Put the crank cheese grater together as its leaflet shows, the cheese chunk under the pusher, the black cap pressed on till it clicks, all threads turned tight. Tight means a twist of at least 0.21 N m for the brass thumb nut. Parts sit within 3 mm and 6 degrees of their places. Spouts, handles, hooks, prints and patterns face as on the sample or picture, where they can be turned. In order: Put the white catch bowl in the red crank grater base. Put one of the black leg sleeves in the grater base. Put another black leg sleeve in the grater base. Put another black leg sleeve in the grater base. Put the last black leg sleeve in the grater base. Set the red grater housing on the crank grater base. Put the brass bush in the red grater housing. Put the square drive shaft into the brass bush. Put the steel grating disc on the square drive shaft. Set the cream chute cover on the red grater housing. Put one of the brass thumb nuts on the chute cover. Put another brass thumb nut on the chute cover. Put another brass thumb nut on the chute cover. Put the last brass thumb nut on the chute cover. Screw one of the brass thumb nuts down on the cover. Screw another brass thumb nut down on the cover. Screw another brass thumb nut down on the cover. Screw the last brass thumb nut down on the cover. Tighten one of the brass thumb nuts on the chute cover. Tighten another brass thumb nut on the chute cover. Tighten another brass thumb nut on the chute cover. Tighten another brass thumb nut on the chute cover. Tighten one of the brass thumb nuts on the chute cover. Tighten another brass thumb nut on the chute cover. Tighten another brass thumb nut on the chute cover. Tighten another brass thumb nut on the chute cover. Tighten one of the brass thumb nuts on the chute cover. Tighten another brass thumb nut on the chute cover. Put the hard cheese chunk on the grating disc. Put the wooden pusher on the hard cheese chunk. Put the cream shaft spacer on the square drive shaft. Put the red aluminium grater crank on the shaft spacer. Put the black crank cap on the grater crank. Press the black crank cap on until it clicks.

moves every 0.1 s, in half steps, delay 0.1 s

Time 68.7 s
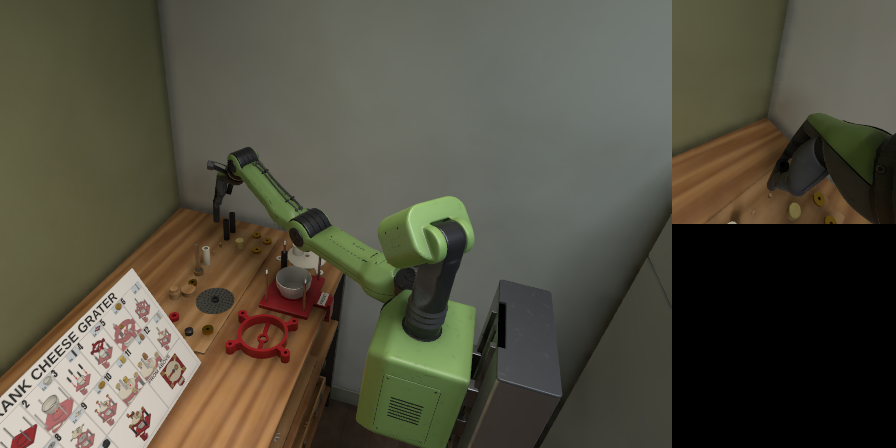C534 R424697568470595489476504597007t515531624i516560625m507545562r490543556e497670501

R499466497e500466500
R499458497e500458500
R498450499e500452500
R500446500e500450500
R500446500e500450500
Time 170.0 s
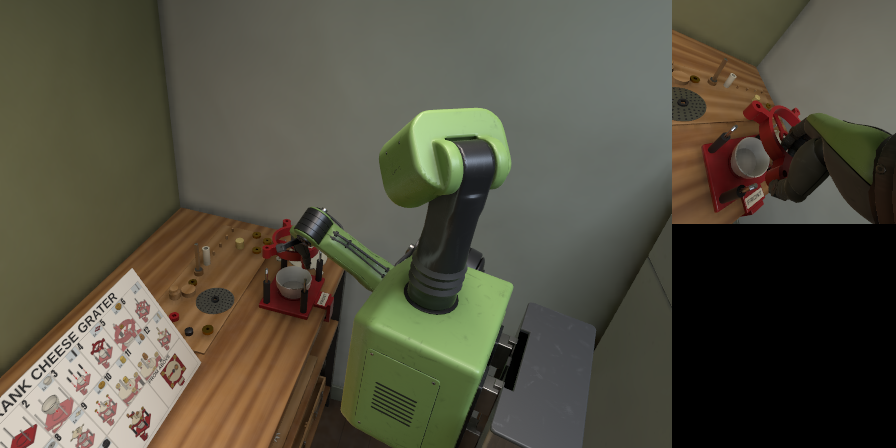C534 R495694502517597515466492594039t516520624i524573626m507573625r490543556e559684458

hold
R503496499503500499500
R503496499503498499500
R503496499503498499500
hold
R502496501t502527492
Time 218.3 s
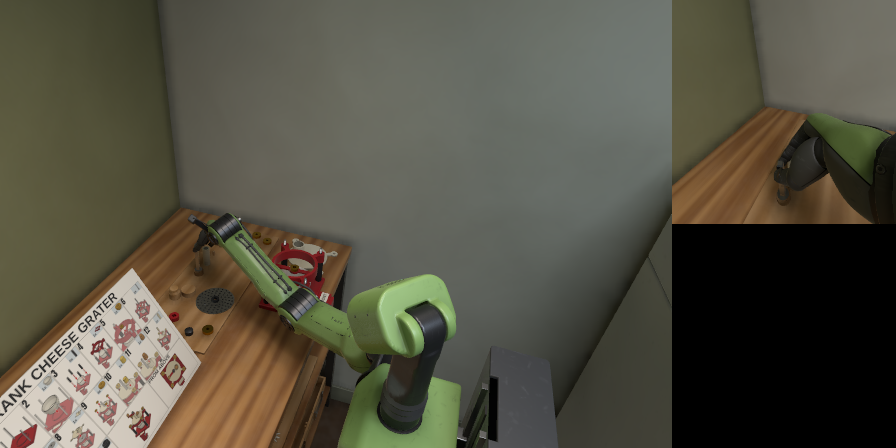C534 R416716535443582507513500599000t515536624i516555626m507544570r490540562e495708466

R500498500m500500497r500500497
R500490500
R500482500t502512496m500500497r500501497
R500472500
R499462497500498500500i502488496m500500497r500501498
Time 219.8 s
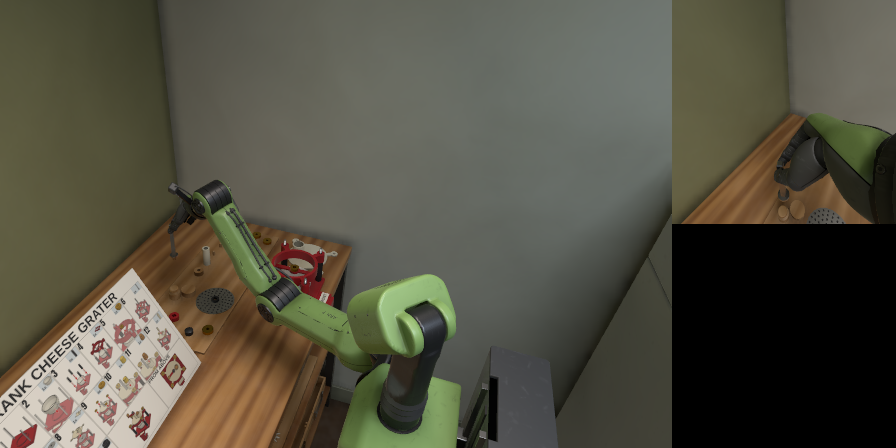C534 R408677504441581492494505600000t515536624i517555626m507545562r490543556e481694459

R499436425497486501500
R502448436499488502500t503511496r500501500
R504460451499492502500
R503472464498494499500
R502484482500496500500
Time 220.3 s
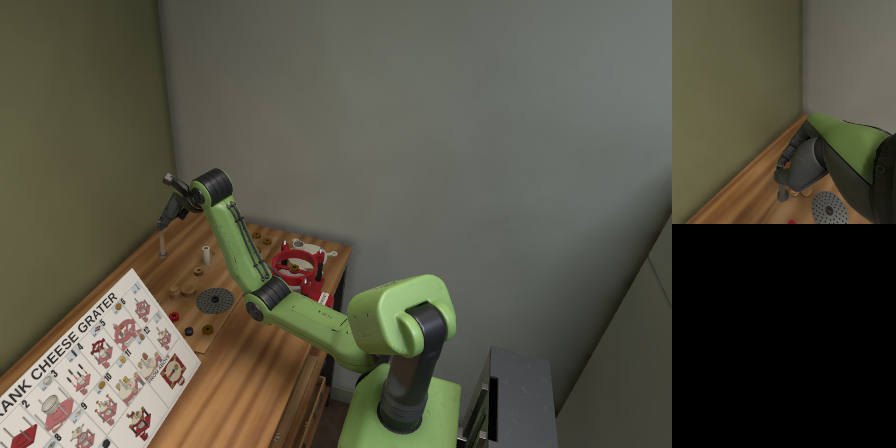C534 R409665489441580486485507599000t515536624i517555626m507545562r490543556e476689455

R500494493500498500500
hold
hold
hold
R500494500
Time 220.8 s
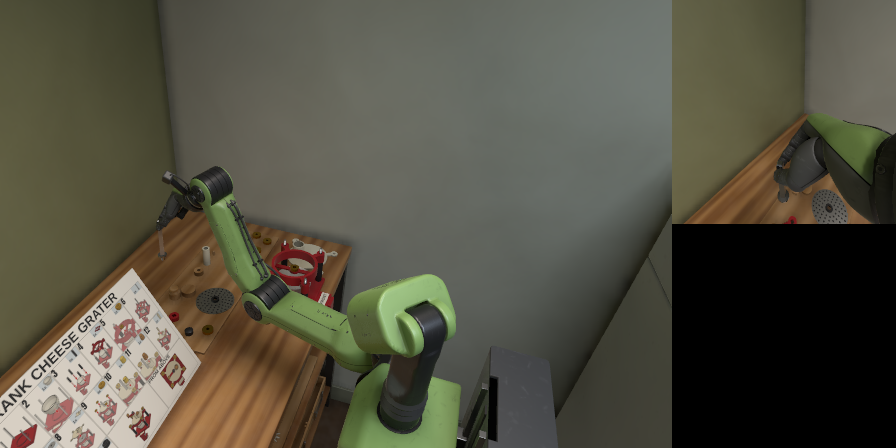C534 R409664488442580485484507598000t515536624i517555626m507545562r490544556e475688454

R500480500e500482500
R500466500e500466500
R501456498e500458500
R501458498e500460500
R500470500e500470500
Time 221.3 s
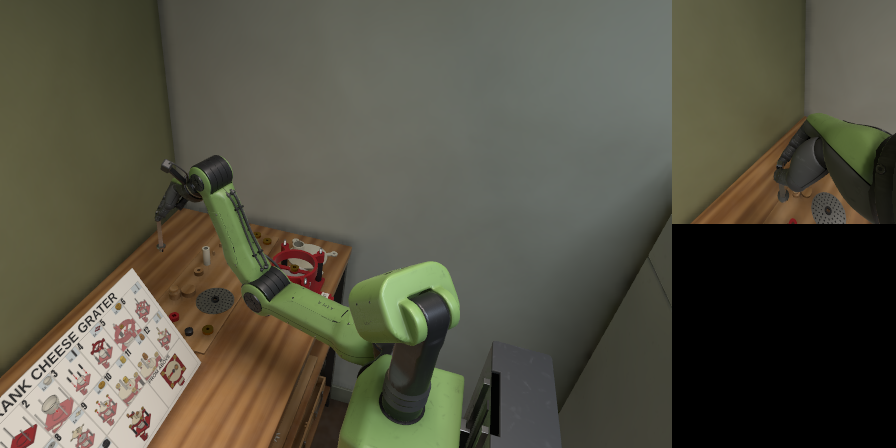C534 R409656488441580485484507598000t515536624i517555626m507545562r490544556e475680454

hold
hold
hold
hold
R501498498
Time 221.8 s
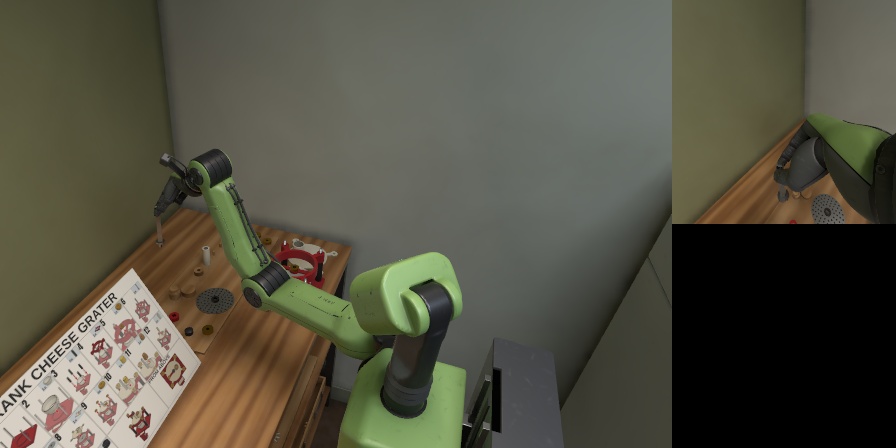C534 R409654488442580485484507598000t515536624i517555626m507545562r490544556e475678454

Rt504511497 B500500495
B500500483
B500500467
R503498502 B500500452
R505498503 B500500440
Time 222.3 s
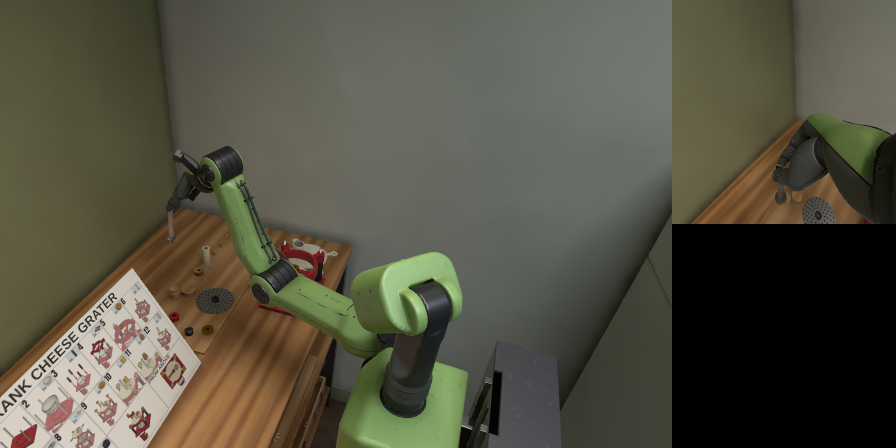C534 R417654497441580489490507599000t517536624i517555626m507545562r490544556e480678458

R504498502 B500500433
B500500429
Rt501512496 B500500429
B500500431
B500500438
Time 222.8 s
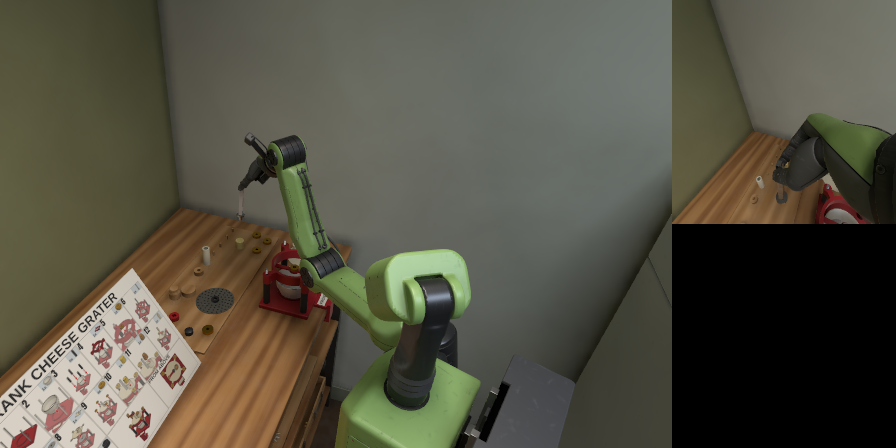C534 R461654528440580506518507598000t516536624i517555626m507545562r490544556e512678473

B500500449
B500500462
R496500498 B500500477
hold
R496500498
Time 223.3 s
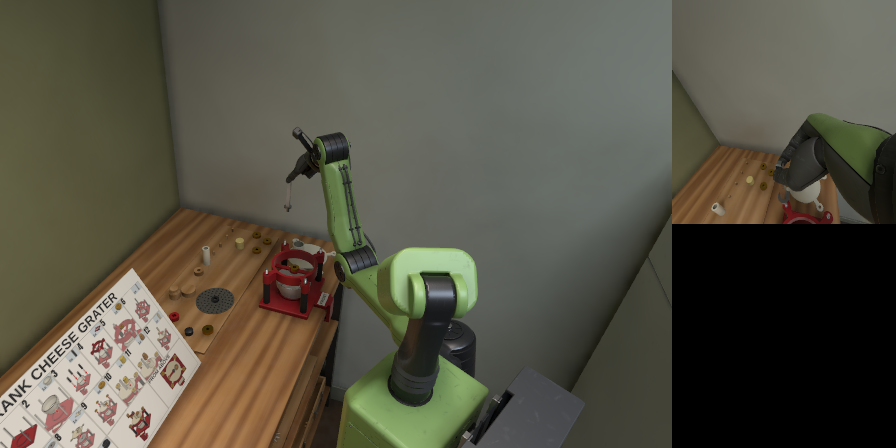C534 R483654537441580513530507595000t516536624i517555626m507545562r490544556e526678477

hold
hold
hold
R502514494
R505530488502502498500
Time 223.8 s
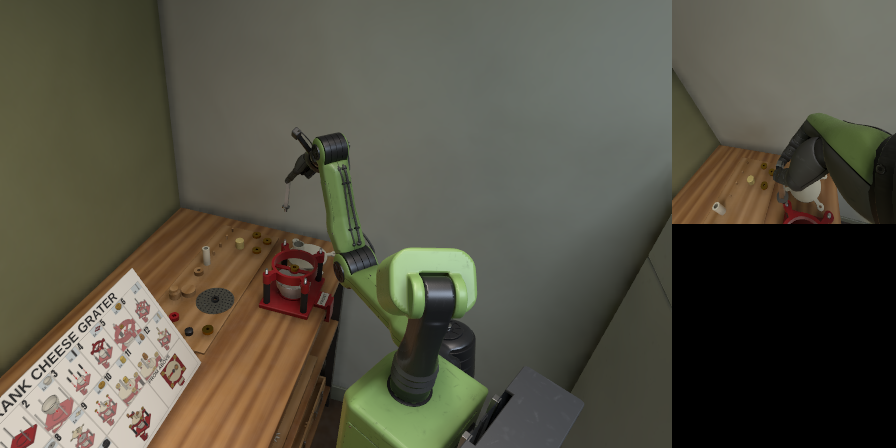C534 R482655536441580513530507595000t516536624i517555626m507545562r490544556e526679477

R507544483504502498500
R510554477506502499500
R515568467506502497500
R519576459506502497500
R520574453506502497500
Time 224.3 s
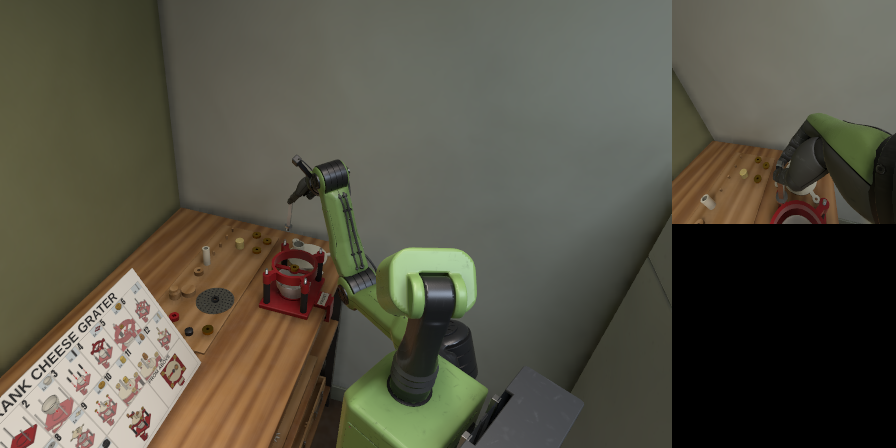C534 R485671529443580519532501595000t516536624i517555626m507545562r490544556e532698474

R520570452504500498500
R515564461502500498500
R510560477
R503548490498500498500
R500534498
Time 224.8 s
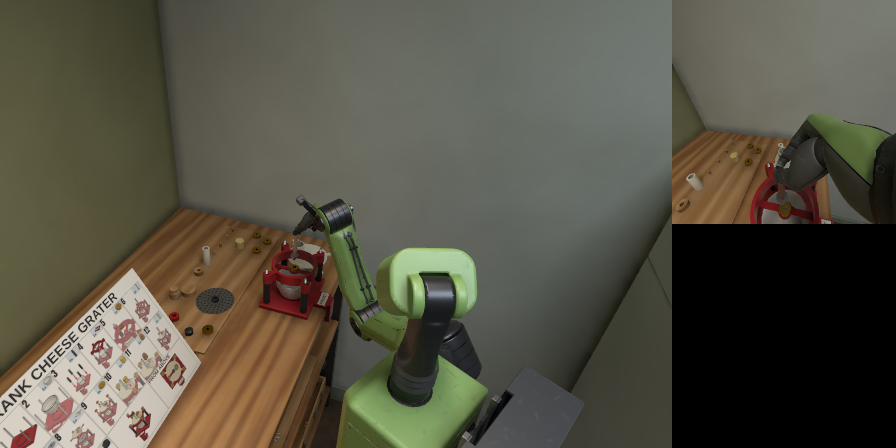C534 R489688521445581521533498594000t516536624i517555626m507545562r490544556e540714468

R498516500
hold
hold
hold
hold
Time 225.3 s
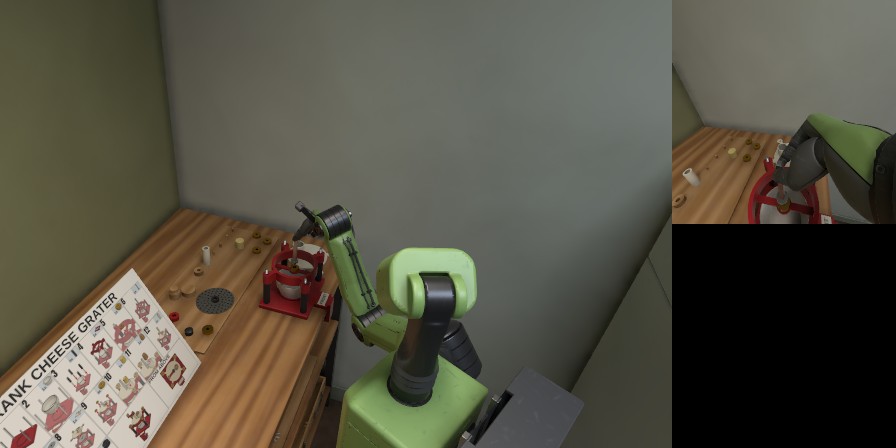C534 R489690521445581521533498595000t516536624i517555626m507545562r490544556e540716467

R500500498502498498500
R498502498502496496500
R498504498502496496500
R498502498502496496500
R498500498
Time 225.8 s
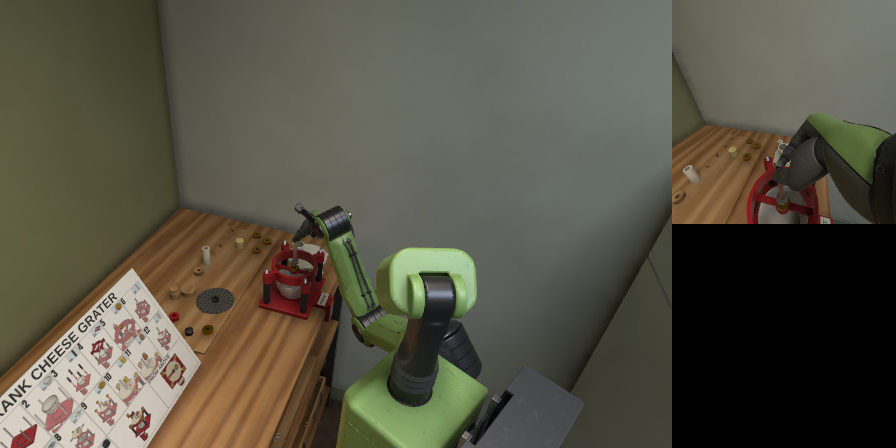C534 R489691521446582520530496595000t516536624i517555626m507545562r490544556e541716467

hold
R498500500500500500500
R500500500
hold
hold
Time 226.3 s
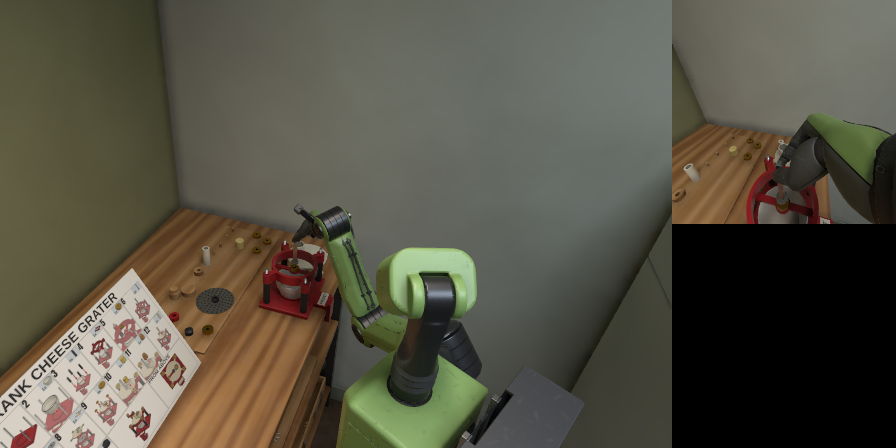C534 R489691521447582520529495596000t516536624i517555626m507545562r490544556e540716466

hold
R500502498
R500506498502500500500
R500510500
R500510500
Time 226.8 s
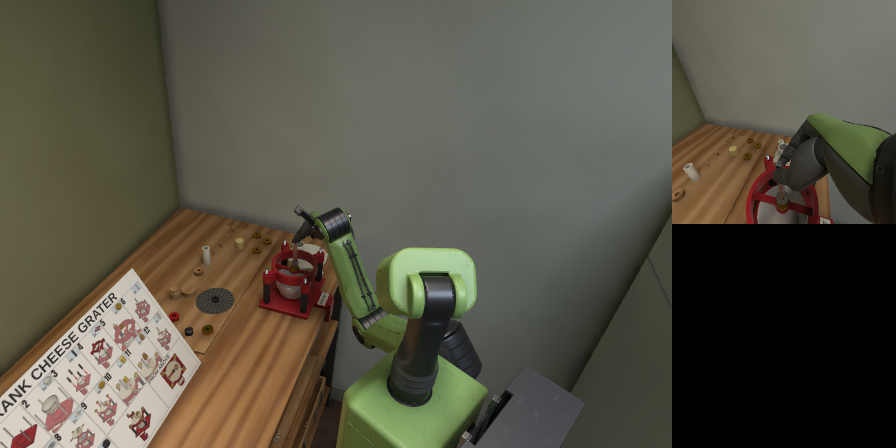C534 R489692521446582521529495596000t516536624i517555626m507545562r490544556e541717466

hold
R500500498
hold
hold
hold
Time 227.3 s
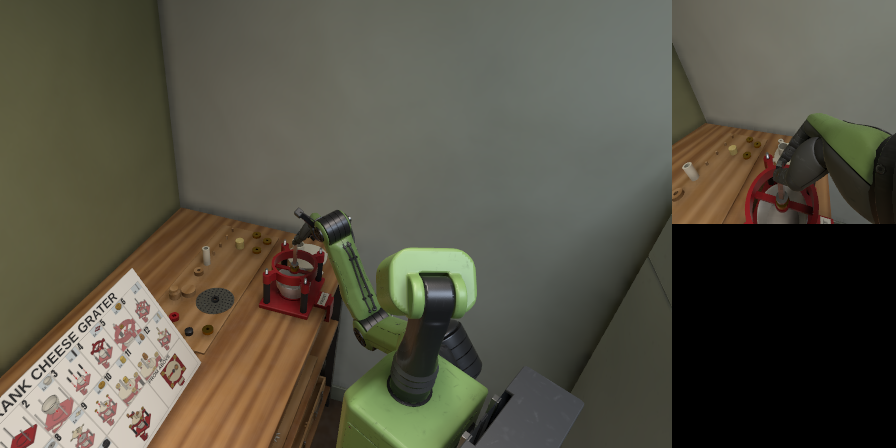C534 R489693521446582521529495596000t516536624i517555626m507545562r490544556e542718466

R500504500t501511497i501487495
R500510500
R500512500
R500508500
R500504500
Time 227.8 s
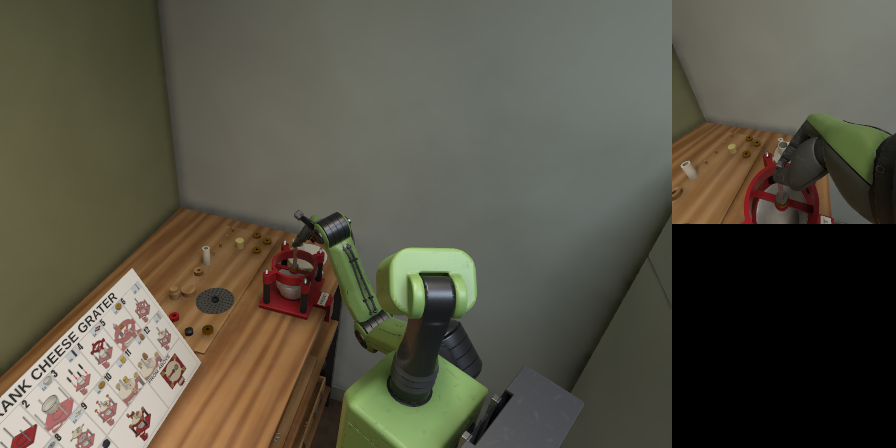C534 R489695521447582521529495596000t516535624i516554626m507545562r490544556e543719465

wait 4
R500502498
hold
hold
hold
Rt500506498i501494498
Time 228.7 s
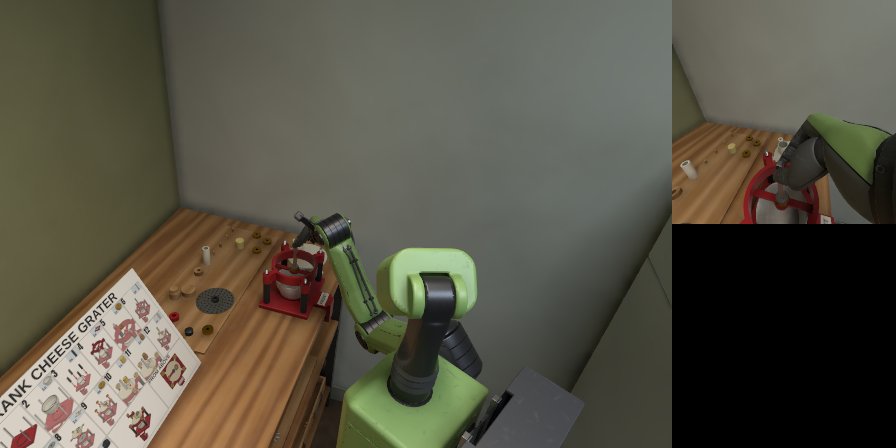C534 R489695521446582521529495596000t516535624i516555626m507545562r490544556e543719465

Rt499500500i500499500
Rt500498500i500501500
Rt500497500i500502500
Rt500496500i499504500
Rt500493500i499510499m500500502r500499502
Rt500495500m500497504r500499505
Rt500498500m500500505r500499505
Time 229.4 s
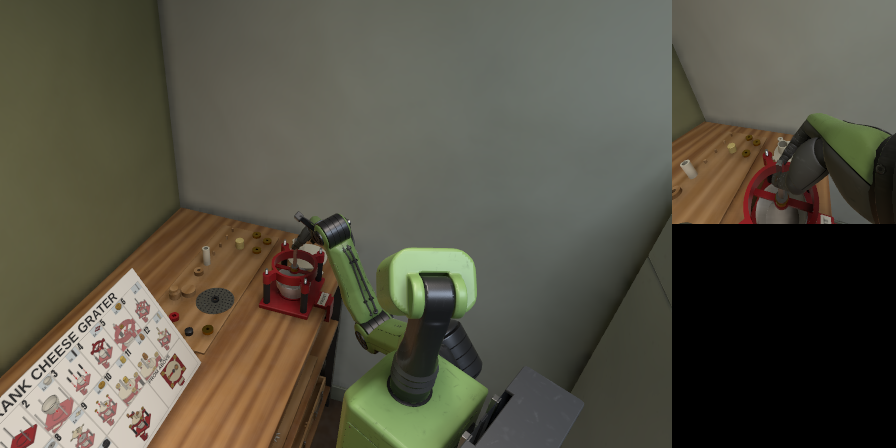C534 R489696521447582521529495596011t515528625i515564625m507544564r490543558e543719465

Ri500502500m500498506r500499505
Rm500500507r500499505
R500492500r500498504
R500480500m499501504r500499503
R500468500
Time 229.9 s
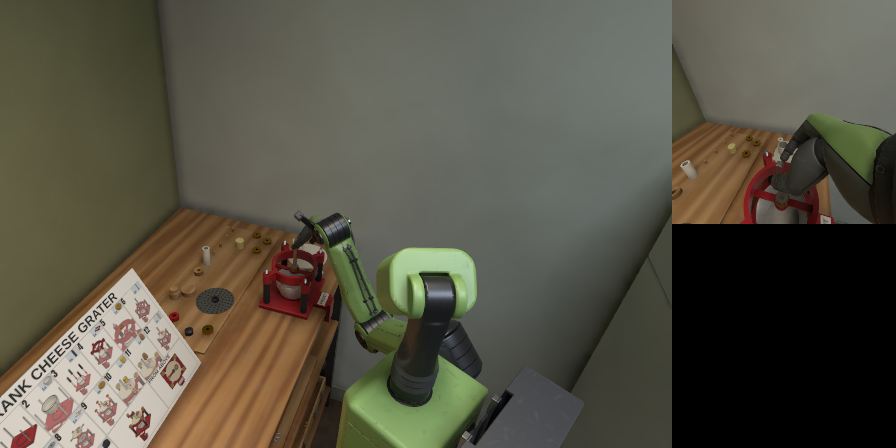C534 R489694521446582521529495595011t515528625i515566625m507543573r490540565e542718465

R498456500
R498452502502498502500
R494460503506498502500
R494476503506498502500
hold
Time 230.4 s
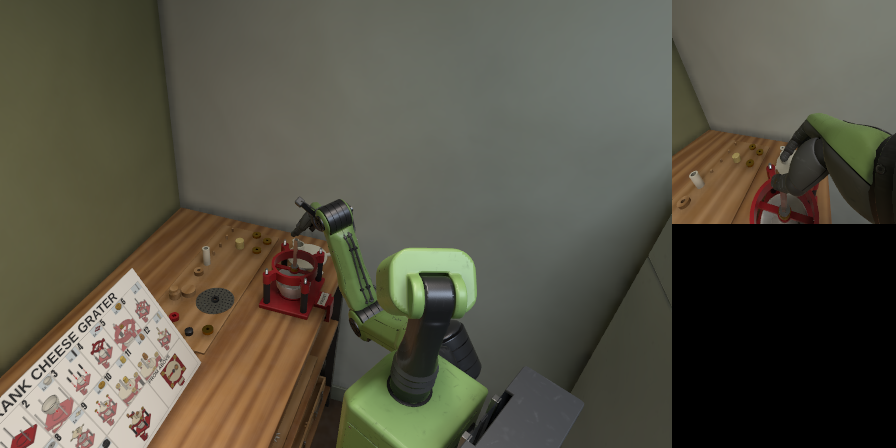C534 R488684521445581522528493596012t515528625i515566625m506543574r490541566e539713468

R500498502
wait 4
Rt499496501i499505502
Rt499484502i499519502
Rt499470500i499529500
Rt501468498i501529497
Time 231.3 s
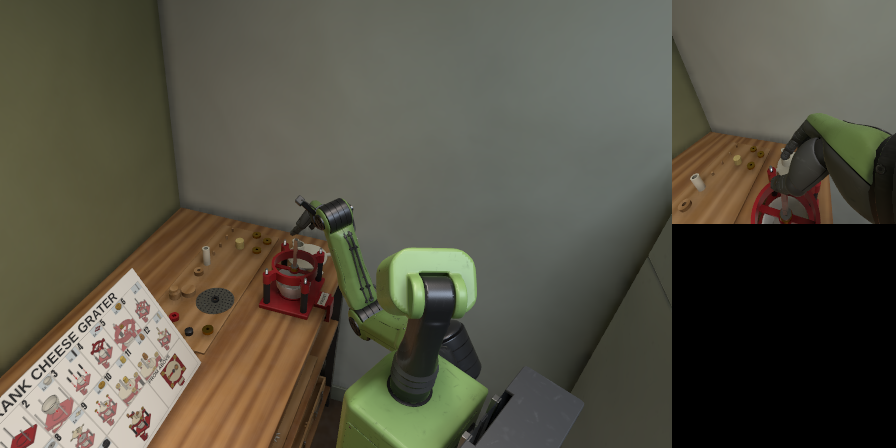C534 R488684522445580523528492596028t514518626i515578628m506543574r490541566e538712468

Rt501475496i501521496
hold
Ri500505499
Rt500498500
hold
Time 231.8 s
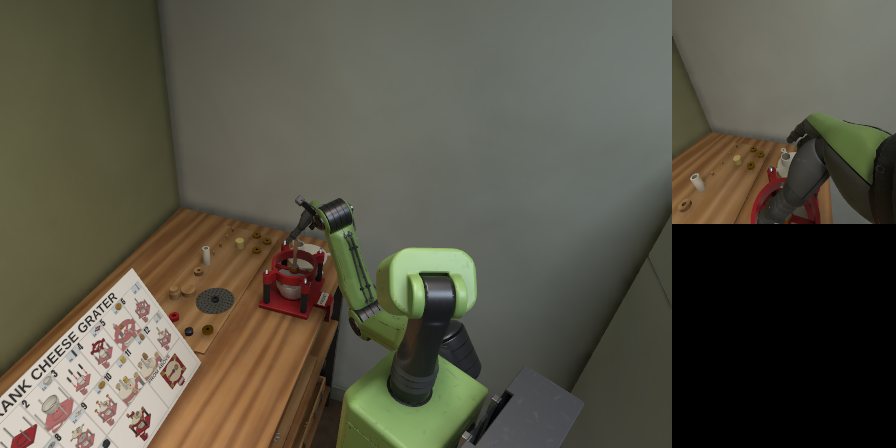C534 R488684522445580523528492596072t515488623i515606624m506543574r490541566e538712468

hold
hold
B500500507
B500500520
R496500498 B500500536
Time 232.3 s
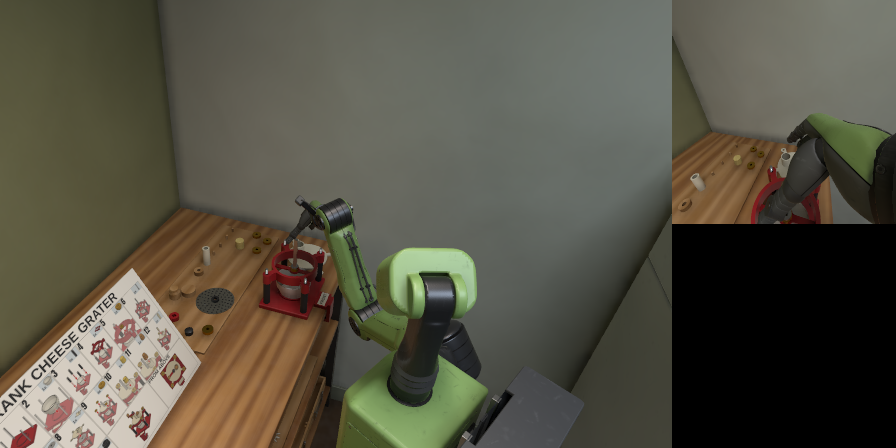C534 R486684521444580522527492596072t515488623i515606624m506544574r490541566e536712468

B500500550
R496500497502500500500 B500500561
B500500568
R498500500500500500500 B500500572
B500500573
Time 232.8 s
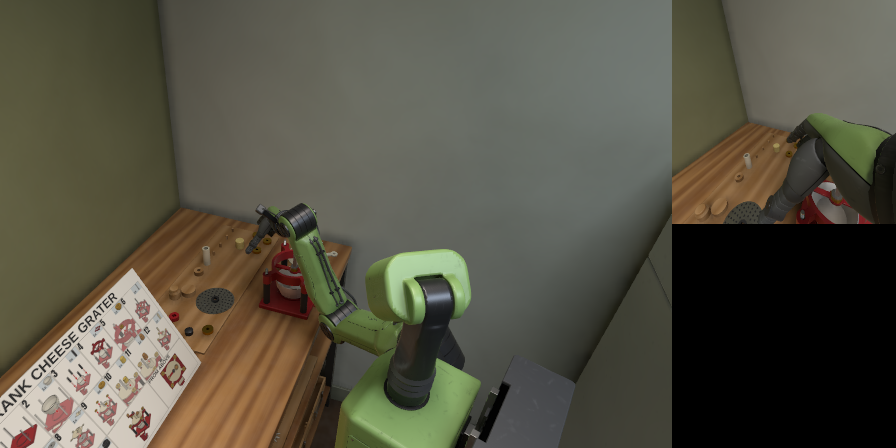C534 R453684504441580510506492599072t515488623i515606624m506544574r490541566e511713462

B500500570
B500500564
B500500554
R502498501 B500500542
R502498501 B500500527
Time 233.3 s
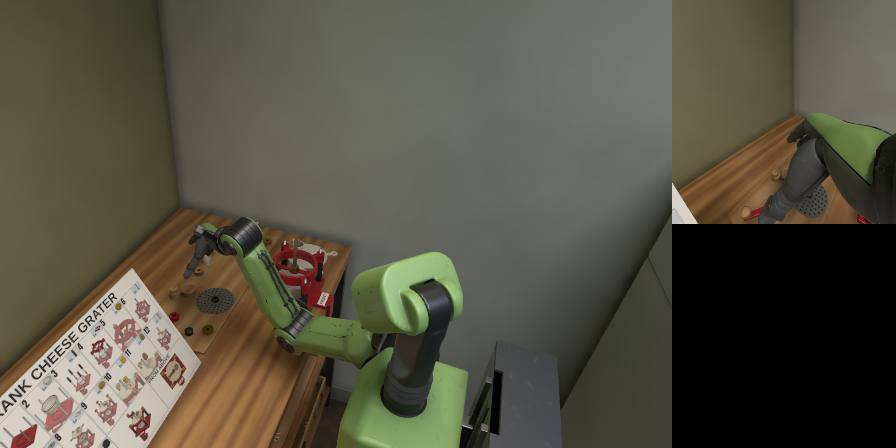C534 R422684478440580496482492598072t515488623i515606624m506543574r490541566e489712452

B500500512
R503500502
hold
hold
R499500497500500500500
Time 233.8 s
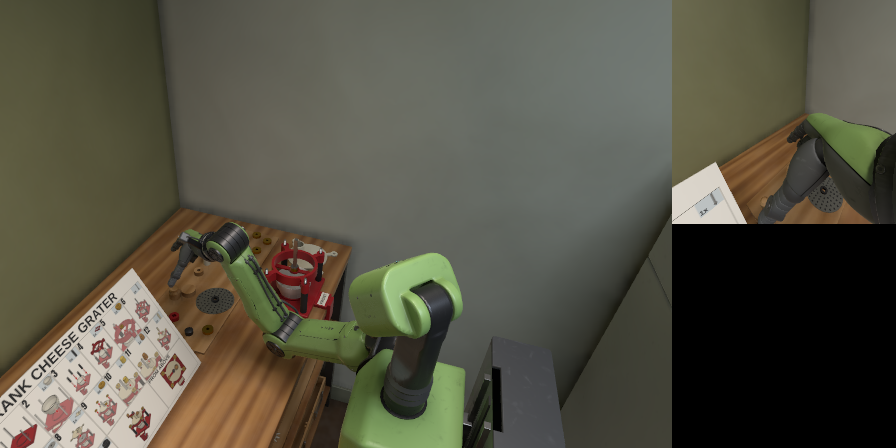C534 R418684474440580494479492598072t515488623i515606624m506543574r490541566e488712451

hold
R500500500
hold
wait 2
Rt500507502i500493502
Rt500511502i500489502
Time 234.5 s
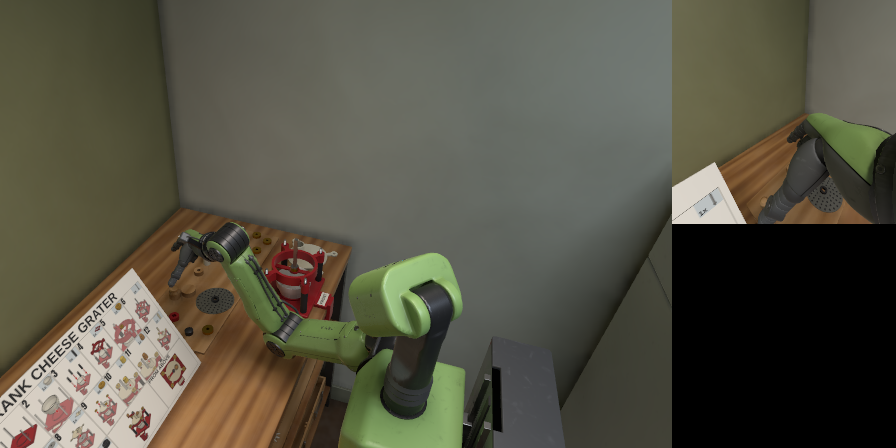C534 R418684474440580494479492598071t515488623i515606624m506543574r490541566e488712451

Rt500511501i500489501
Rt500510498i500488495
Rt500509494i500490490
Rt500510489i501487483
Rt501512484i501489487
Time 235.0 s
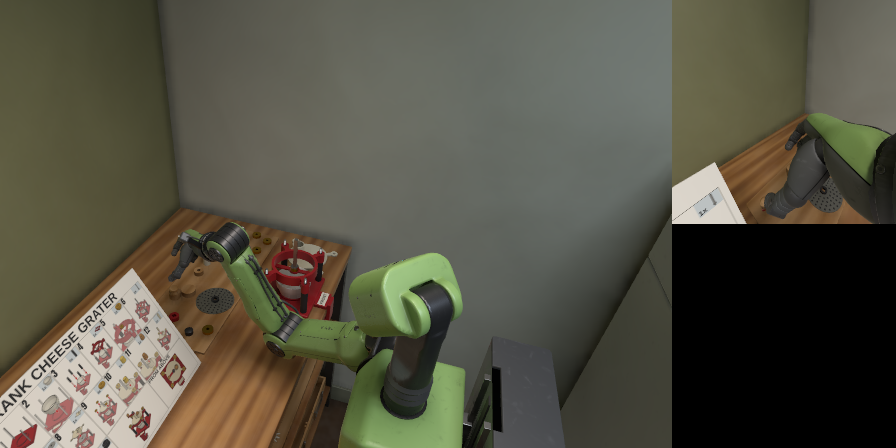C534 R418684474440580494479492598040t516508619i516582615m506543574r490541566e488712451

Rt501512487i501490492
Rt501511492i500497498
Rt499503498i500496500
Rt500501500i500499500
Rt499500499i500497499m500500499r500500499
Rt500501500i500499500m501500500r500499500
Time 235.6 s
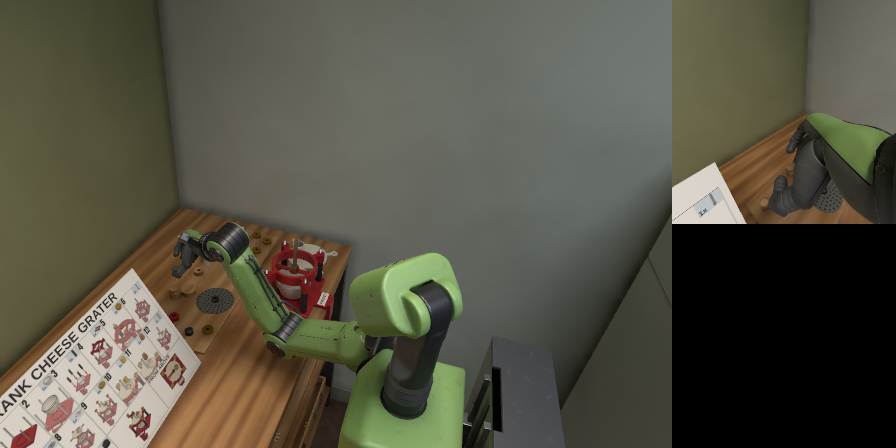C534 R418684474440580494479492598022t516520606i517571607m506544574r490541565e488712451

Rt500500499i500499500
Rt501503499i501496499m500500499r500500499
Rt500501500i500499500m500500501r500501500
R501506503t500503500i500498500m500500499r500501499
R501518513499504497500t500500501i499502501m500500501r500500501
R501534524496508495500
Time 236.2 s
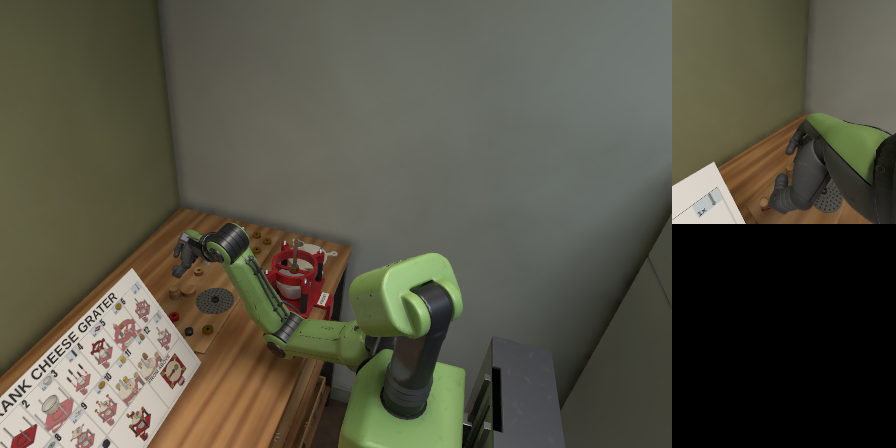C534 R418685475441580495480492598018t516523606i517569607m506544573r490541565e489713451

R502550534495510492500i500502500
R506562542495512492500
R511574550497514491500
R516580553497516491500
R520582554497518491500
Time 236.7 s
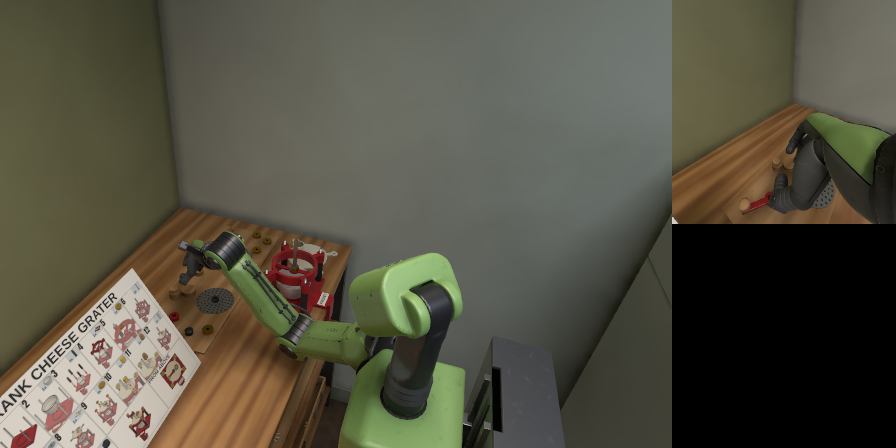C534 R420703487447585498492497600020t517523607i517571607m506543574r490540566e497718455

R525582554497518491500
R527582553497516491500
R532580554499516490500
R536578552499516490500
R534572546498514492500
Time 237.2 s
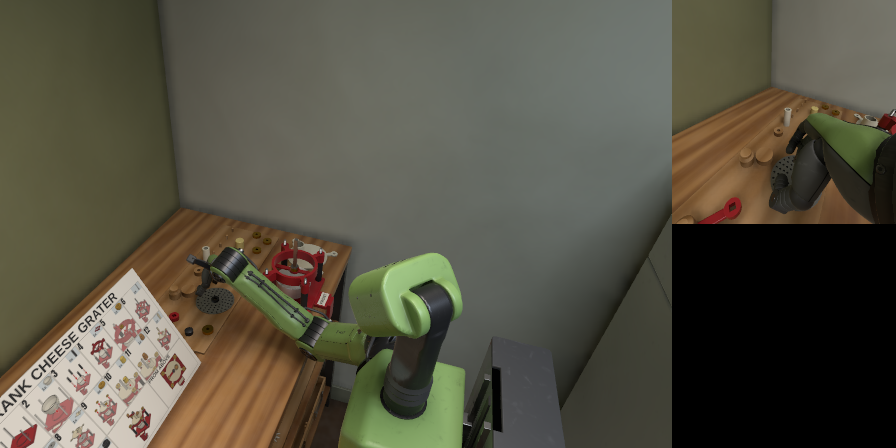C534 R428725501455589503507500600020t517523607i517571607m506543574r490540566e509723459

R529566533500510493500
R520556520
R511546509
R503530502
R500514500
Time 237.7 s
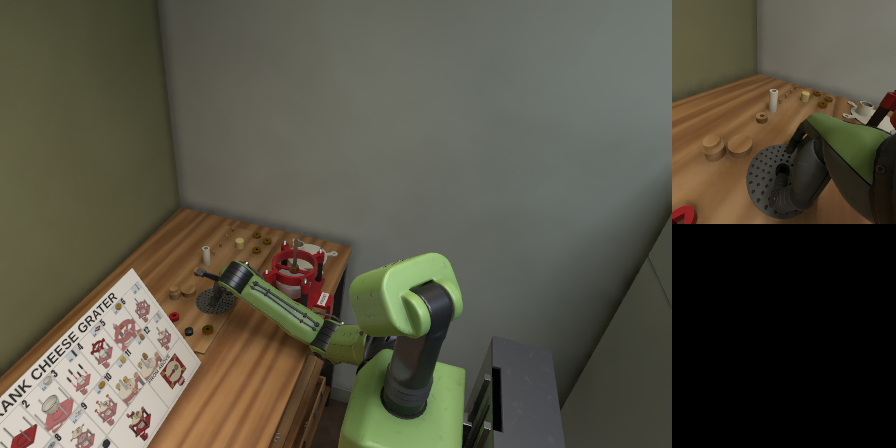C534 R433739507458590504511500599020t517523607i517571607m506543574r490540566e516726459

hold
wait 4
R497510501501498498500
R494522501501496498500
R496524500500496500500
R498518499
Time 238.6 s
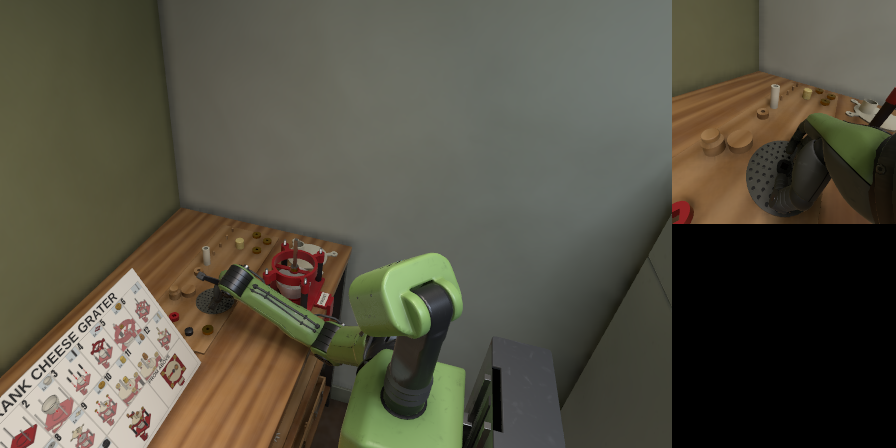C534 R432742507458591504509500600020t517523607i517571607m506543574r490540566e516727458

hold
hold
hold
Rt500504501i500496501
hold
Ri500495500
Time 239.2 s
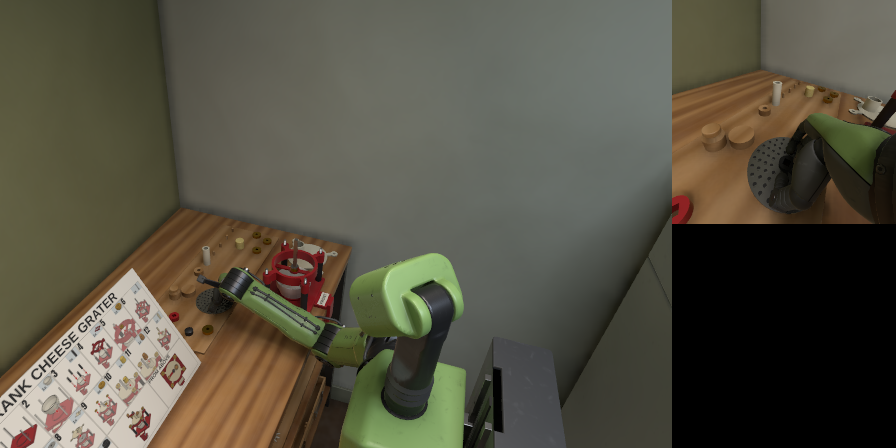C534 R432743506457590503508500600017t517524606i517569608m506543574r490540566e516727458

Rt500503500i501495500
Ri501495500
Rt500502500i500501500
Rt500503500
Rt499503500i499502500
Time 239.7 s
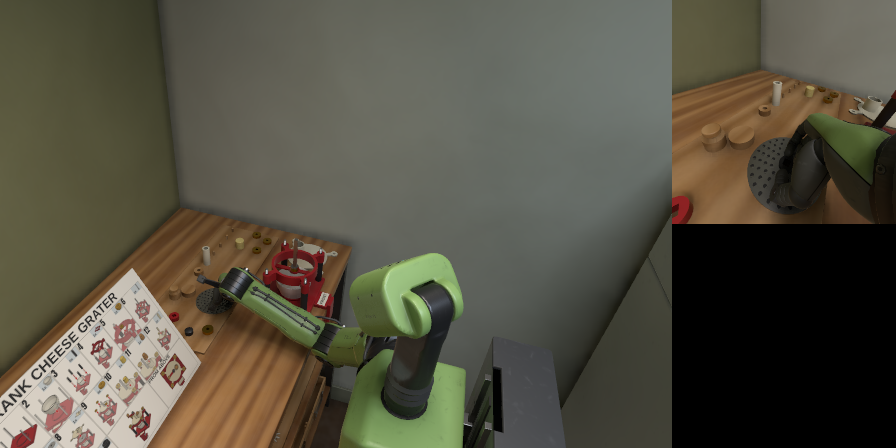C534 R432743507457590504508500600011t518528606i518565607m506543574r490540566e516727458

Rt499503500
Rt500503500
Rt500503501
Rt499500500
Rt500502499i501496499m500500499r500500499
Rt500506497i501492497m500500497r500500497
Rt501510496i502489496
Rm500500497r500500497
Ri502490496m500500497r500500497
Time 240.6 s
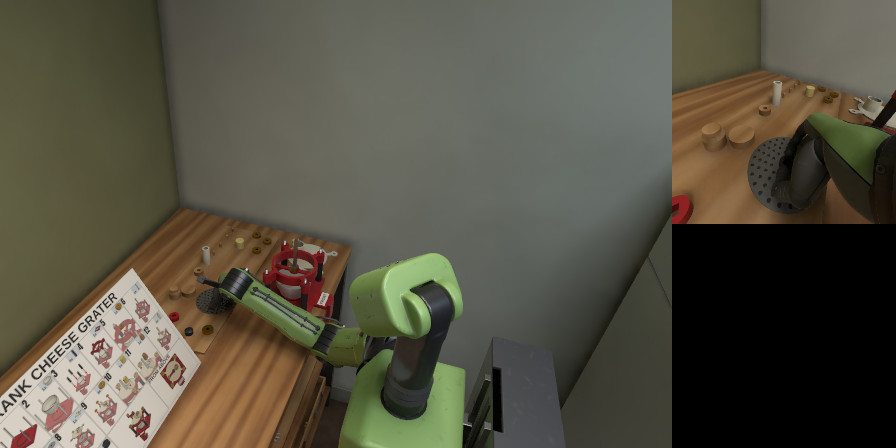C534 R432743506457590504508500600007t518532606i518564607m506544572r490540564e516727458

Rt500511495m500500497
Rm500500497r500500497
Rm500500497
Rm500500497r500501497
hold
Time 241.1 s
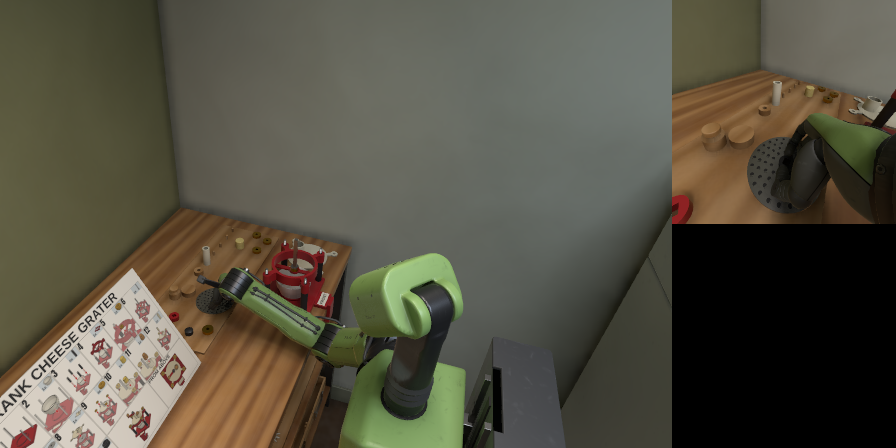C534 R432743506457590504508500600007t519532606i518564607m506544566r490541559e517727458

Rm500500497r500501498
hold
R501502503
R499496502m500501499r500501499
R500486500
R500472500500502500500t500509496i501491496r500501499
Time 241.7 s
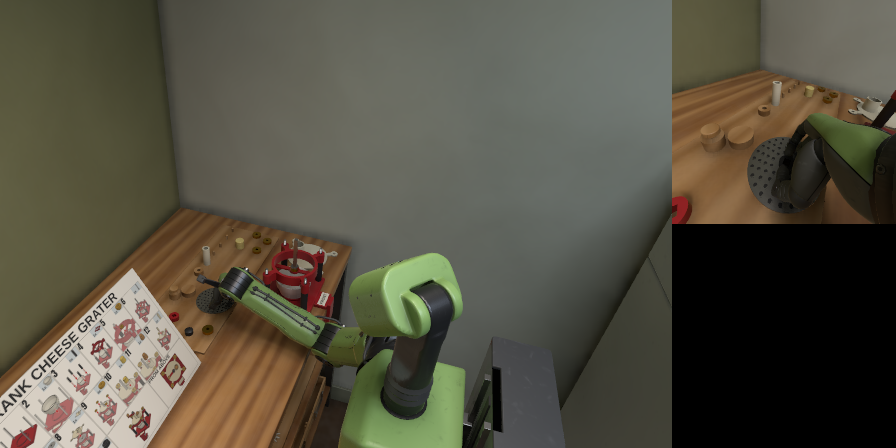C534 R432742507458591504509500600007t518532606i518565607m506544563r490542556e516727458

R497456498t500505498i500494498
R492440495500502500500t500504498i500496498
R482426488499500502500t501505498i501494498
R469416478498496506500t501507497i501493497
R460412469498492506500t501508496i501492496
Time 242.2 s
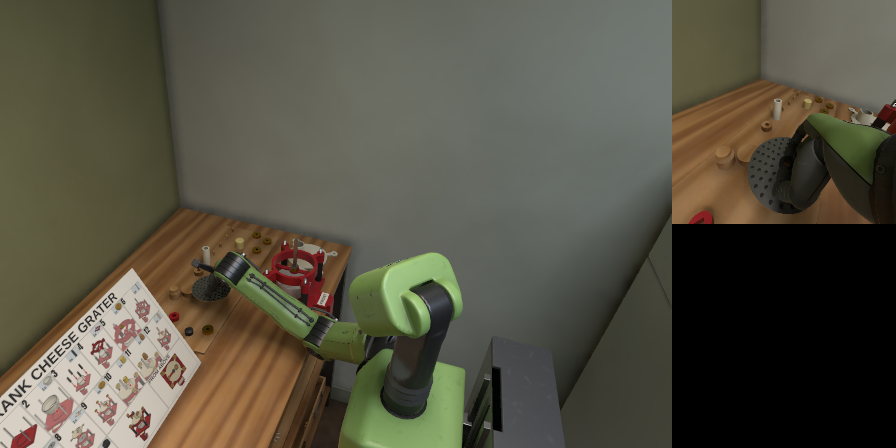C534 R428726504456590503509501600007t518532606i518564608m506545563r490543556e508722459

R460408467498488506500t501509496i501491496
R463404464499488509500t502510495i502490495
R466404464499488509500t501511495
R470404462500488507500t501512494i502489495
R473404461500486507500
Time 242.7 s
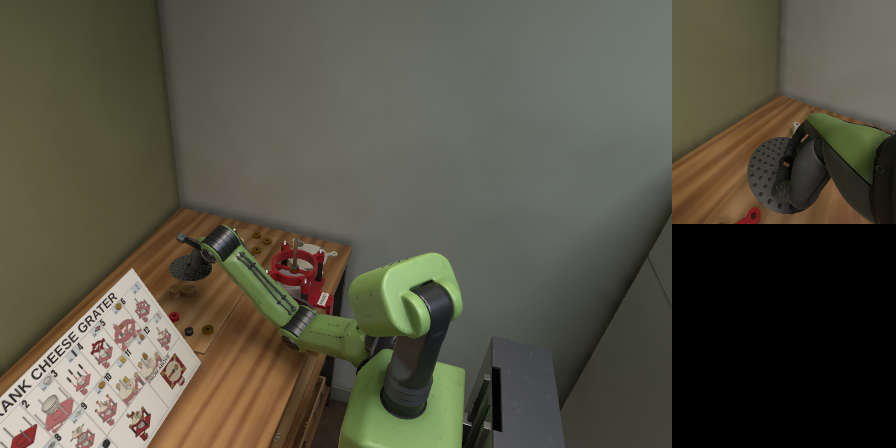C534 R418700495450587497498502600007t518532606i518564608m506545563r490543556e493712457

R479410463500488507500
R486420467500490507500
R490436472501490506500
R492452478502492504500
R497470486501496503500
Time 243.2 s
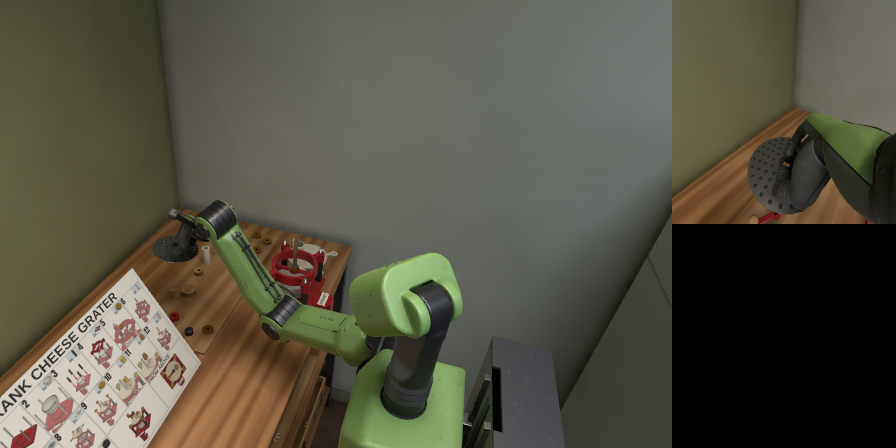C534 R415681487446584493488501599007t518532606i518564608m506545563r490543556e484702455

R499486494
hold
hold
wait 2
R499496497
R501482498e500482500
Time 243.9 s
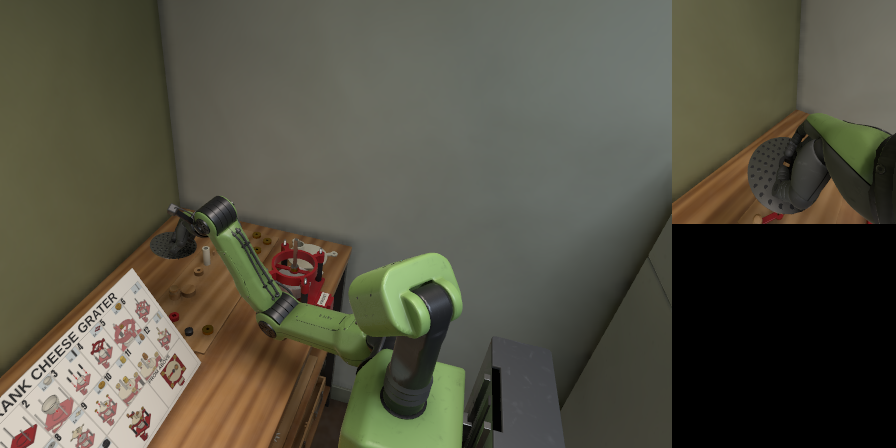C534 R414679486445583492487501599007t518532606i518564608m506545563r490543556e483701455

R500464500e500464500
R500454500e500454500
R501460498e500460500
R501472498e500472500
hold
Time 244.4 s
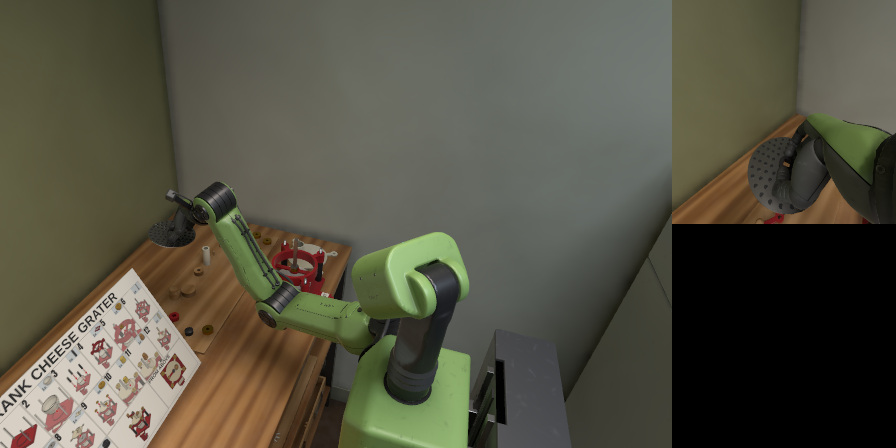C534 R414670486445583492487501599007t518532606i518564608m506545563r490543556e483692455

hold
hold
hold
hold
R500498500 B500500495
B500500484
